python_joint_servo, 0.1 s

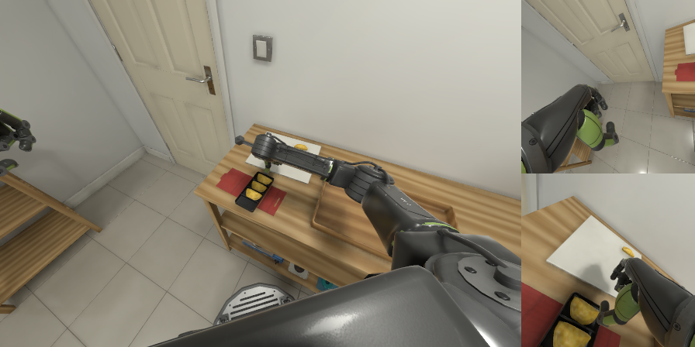R joints 56 28 -66 90 23 -98 92, 559 -179 54, 1 0 -100, 74 -67 0, 29, tips 16 17 107, 16 77 108, 6 44 74, -10 40 66, -22 39 59. L joints -2 111 29 120 98 -71 41, 402 332 376, 1 0 -100, -100 0 -1, 15, tips 17 -26 107, 18 -68 108, 6 -43 74, -10 -40 66, -22 -39 60. Torso joints 448. Base. Head -14 50. Camera 97 -16 592, 62 -16 -77, -24 -97 0
right.servo_j([0.980, 0.481, -1.156, 1.568, 0.401, -1.713, 1.612])
right.gripper.move(0.029)
right.move_thumb(0.016, 0.017, 0.107)
right.move_index(0.016, 0.077, 0.108)
right.move_middle(0.006, 0.044, 0.074)
right.move_ring(-0.010, 0.040, 0.066)
right.move_little(-0.022, 0.039, 0.059)
left.servo_j([-0.034, 1.938, 0.503, 2.100, 1.710, -1.248, 0.710])
left.gripper.move(0.015)
left.move_thumb(0.017, -0.026, 0.107)
left.move_index(0.018, -0.068, 0.108)
left.move_middle(0.006, -0.043, 0.074)
left.move_ring(-0.010, -0.040, 0.066)
left.move_little(-0.022, -0.039, 0.060)
torso.move(0.448)
base.move(0.000, 0.000, 0.000)
head.move(-0.243, 0.872)

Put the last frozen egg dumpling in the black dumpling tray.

right.servo_j([1.009, 0.560, -1.150, 1.479, 0.446, -1.555, 1.507])
right.move_index(0.015, 0.078, 0.108)
right.move_little(-0.021, 0.039, 0.059)
left.servo_j([-0.034, 1.936, 0.501, 2.102, 1.708, -1.248, 0.711])
left.move_thumb(0.017, -0.025, 0.107)
left.move_middle(0.006, -0.043, 0.075)
left.move_little(-0.021, -0.039, 0.060)
torso.move(0.449)
head.move(-0.241, 0.872)
